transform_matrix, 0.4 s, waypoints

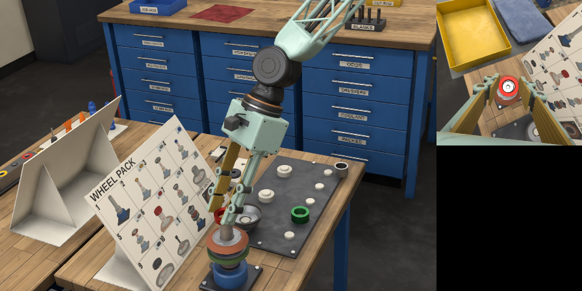R 772 511 209, 25 42 -87, 86 -51 0, 49. Camera 239 1397 977, 44 -74 -50, -88 -46 -9
matrix: 0.440 0.863 0.248 0.772 0.753 -0.505 0.422 0.511 0.489 0.001 -0.872 0.209; gripper: 0.049

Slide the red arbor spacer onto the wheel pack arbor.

matrix: 0.441 0.863 0.248 0.771 0.753 -0.505 0.420 0.511 0.488 0.001 -0.873 0.175; gripper: 0.037
